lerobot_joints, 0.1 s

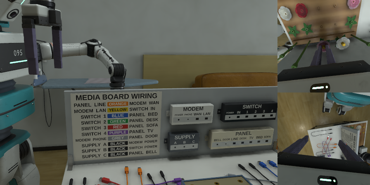R joints 141 38 -104 108 -47 97 -113, 342 -149 453, 0 0 -100, 0 100 0, 128. L joints 96 43 -110 99 95 -66 -18, 481 176 145, 4 -14 -99, 95 30 0, 17. Torso joints 401. Base. Camera 692 -777 538, -12 97 -23, 99 13 2
{"right_j1.pos": 141.2, "right_j2.pos": 38.1, "right_j3.pos": -103.5, "right_j4.pos": 107.7, "right_j5.pos": -46.7, "right_j6.pos": 96.8, "right_j7.pos": -112.6, "right_grip.pos": 100, "left_j1.pos": 96.0, "left_j2.pos": 42.8, "left_j3.pos": -109.9, "left_j4.pos": 99.2, "left_j5.pos": 94.7, "left_j6.pos": -65.7, "left_j7.pos": -18.3, "left_grip.pos": 13, "t1.pos": 401.3, "forward.pos": 0.0, "left.pos": 0.0, "turn_left.pos": 0.0}

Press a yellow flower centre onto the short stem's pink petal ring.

{"right_j1.pos": 141.2, "right_j2.pos": 38.1, "right_j3.pos": -103.5, "right_j4.pos": 107.7, "right_j5.pos": -46.7, "right_j6.pos": 96.8, "right_j7.pos": -112.6, "right_grip.pos": 100, "left_j1.pos": 96.0, "left_j2.pos": 42.9, "left_j3.pos": -109.9, "left_j4.pos": 99.2, "left_j5.pos": 94.7, "left_j6.pos": -65.7, "left_j7.pos": -18.3, "left_grip.pos": 21, "t1.pos": 401.3, "forward.pos": 0.0, "left.pos": 0.1, "turn_left.pos": 0.0}
